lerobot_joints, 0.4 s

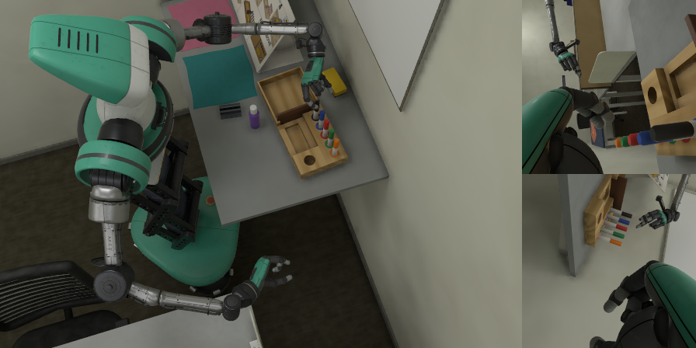R joints -4 59 -2 88 130 -54 -158, 493 -355 174, 88 22 -42, -24 97 1, 17, tips 15 24 124, 15 69 126, 6 44 74, -10 40 66, -21 39 59. L joints 43 41 -28 63 107 -86 -139, 555 244 192, 56 -46 -69, 58 81 -7, 72, tips 15 -2 124, 23 -89 125, 6 -89 125, -10 -40 66, -21 -39 60. Torso joints 448. Base. Camera 522 -734 1761, -8 39 -92, 99 11 -4
{"right_j1.pos": -4.1, "right_j2.pos": 58.8, "right_j3.pos": -1.6, "right_j4.pos": 88.4, "right_j5.pos": 129.7, "right_j6.pos": -54.4, "right_j7.pos": -158.0, "right_grip.pos": 18, "right_thumb_x.pos": 15.0, "right_thumb_y.pos": 24.0, "right_thumb_z.pos": 124.3, "right_index_x.pos": 15.3, "right_index_y.pos": 69.4, "right_index_z.pos": 125.7, "right_middle_x.pos": 6.1, "right_middle_y.pos": 43.6, "right_middle_z.pos": 74.3, "right_ring_x.pos": -10.0, "right_ring_y.pos": 40.3, "right_ring_z.pos": 66.0, "right_little_x.pos": -21.0, "right_little_y.pos": 39.5, "right_little_z.pos": 59.4, "left_j1.pos": 42.9, "left_j2.pos": 40.5, "left_j3.pos": -28.1, "left_j4.pos": 63.2, "left_j5.pos": 107.0, "left_j6.pos": -85.6, "left_j7.pos": -138.7, "left_grip.pos": 75, "left_thumb_x.pos": 14.8, "left_thumb_y.pos": -2.4, "left_thumb_z.pos": 124.3, "left_index_x.pos": 23.5, "left_index_y.pos": -89.1, "left_index_z.pos": 125.4, "left_middle_x.pos": 6.5, "left_middle_y.pos": -89.4, "left_middle_z.pos": 125.2, "left_ring_x.pos": -9.9, "left_ring_y.pos": -39.8, "left_ring_z.pos": 65.5, "left_little_x.pos": -21.3, "left_little_y.pos": -38.8, "left_little_z.pos": 60.0, "t1.pos": 448.1, "forward.pos": 0.0, "left.pos": 0.0, "turn_left.pos": 0.0}

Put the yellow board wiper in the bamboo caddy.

{"right_j1.pos": -4.1, "right_j2.pos": 58.8, "right_j3.pos": -1.5, "right_j4.pos": 88.5, "right_j5.pos": 129.7, "right_j6.pos": -54.4, "right_j7.pos": -157.9, "right_grip.pos": 18, "right_thumb_x.pos": 15.0, "right_thumb_y.pos": 24.5, "right_thumb_z.pos": 124.3, "right_index_x.pos": 15.2, "right_index_y.pos": 69.6, "right_index_z.pos": 125.6, "right_middle_x.pos": 6.0, "right_middle_y.pos": 43.0, "right_middle_z.pos": 74.1, "right_ring_x.pos": -10.0, "right_ring_y.pos": 40.0, "right_ring_z.pos": 65.7, "right_little_x.pos": -21.4, "right_little_y.pos": 38.8, "right_little_z.pos": 58.7, "left_j1.pos": 34.4, "left_j2.pos": 47.2, "left_j3.pos": -21.6, "left_j4.pos": 75.3, "left_j5.pos": 109.6, "left_j6.pos": -66.9, "left_j7.pos": -116.9, "left_grip.pos": 67, "left_thumb_x.pos": 15.1, "left_thumb_y.pos": -9.7, "left_thumb_z.pos": 124.3, "left_index_x.pos": 23.4, "left_index_y.pos": -85.7, "left_index_z.pos": 125.3, "left_middle_x.pos": 6.5, "left_middle_y.pos": -86.4, "left_middle_z.pos": 125.1, "left_ring_x.pos": -9.8, "left_ring_y.pos": -39.9, "left_ring_z.pos": 65.4, "left_little_x.pos": -21.3, "left_little_y.pos": -38.8, "left_little_z.pos": 59.0, "t1.pos": 447.8, "forward.pos": 0.0, "left.pos": 0.0, "turn_left.pos": 0.0}
